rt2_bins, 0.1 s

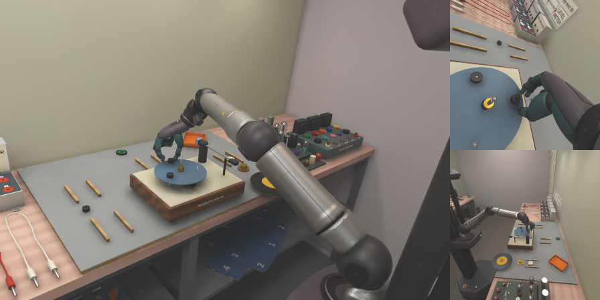R 741 58 123, -1 0 -100, 59 81 0, 26, tips 14 26 124, 24 67 125, 6 67 125, -10 41 66, -21 39 59. Base. Camera -126 646 637, 65 -64 -41, -66 -74 11

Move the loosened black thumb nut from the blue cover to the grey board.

0 127 129 129 129 128 110 184 128 128 128 128 128 128 128 128 128 128 128 128 128 128 128 128 128 128
